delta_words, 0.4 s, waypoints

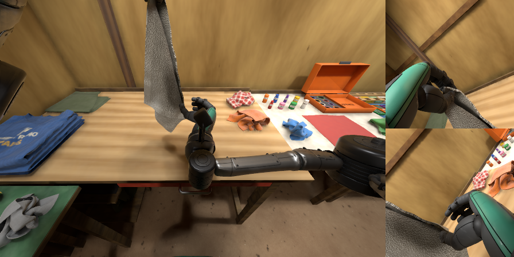R -12 209 352, -58 0 81, 81 0 58, 30, tips 15 24 124, 21 69 126, 4 70 126, -12 70 121, -28 72 109. L -74 -28 396, -11 86 51, 17 52 -84, 0, tips 16 -48 120, 22 -59 125, 4 -58 124, -12 -54 121, -27 -56 109. Base. Head 0 32. Camera 1262, 0 66 75, 100 0 0

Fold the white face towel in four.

R left 11 away 15 tipaway 0 close 1t500500500i500500500m500500500r500500500l500500500 L right 0t504479488i498519492m500507497r500500500l500500500 B500500500 E500500
